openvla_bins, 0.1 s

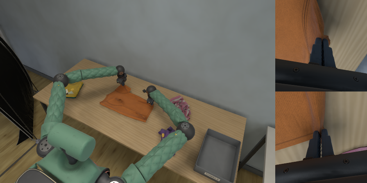R 134 113 1728, 8 58 81, 46 -74 48, 5. L -143 -70 1830, 8 58 81, 48 -73 48, 2. Base. Camera 1332, 1 -72 -70

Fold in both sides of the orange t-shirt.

126 129 125 136 131 125 14 123 132 119 136 131 125 0 128 128 128
